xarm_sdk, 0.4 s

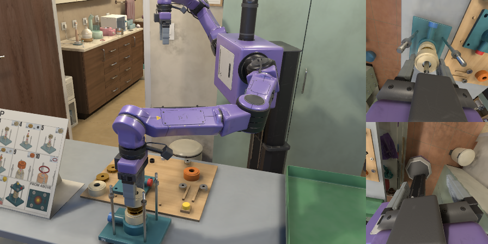R 360 -224 399, 0 0 -100, 0 -100 0, 94. L 538 562 131, 0 1 -100, -39 -92 -1, 57. Base. Camera 552 1303 676, -17 -90 -41, -98 18 3
right.set_servo_cartesian([359.9, -224.5, 398.9, -180.0, 0.0, 0.0])
right.set_gripper_position(850)
left.set_servo_cartesian([538.0, 562.1, 131.2, -179.7, 0.1, -23.3])
left.set_gripper_position(512)
base.move(0.0, 0.0, 0.0)

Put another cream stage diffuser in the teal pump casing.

right.set_servo_cartesian([359.9, -224.7, 398.8, -180.0, 0.0, 0.0])
left.set_servo_cartesian([538.3, 562.1, 105.7, -179.7, 0.0, -23.3])
left.set_gripper_position(458)
